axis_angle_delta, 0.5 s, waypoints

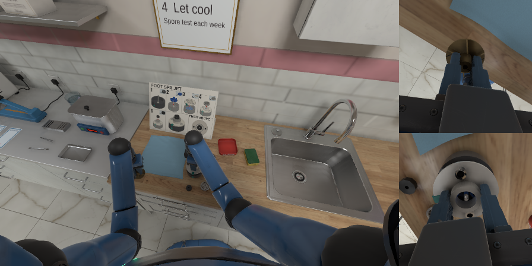R 505 7 74, 0 0 -100, 97 -25 0, 41. L 461 284 106, 4 1 -100, 18 -98 0, 17. Base. Camera 106 -3 840, 62 -2 -78, -4 -100 0

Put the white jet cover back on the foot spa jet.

right position: 0.0 0.0 -2.0; gripper: 3.1
left position: 0.0 0.0 0.0; gripper: 0.0
base: 0.0 0.0 0.0
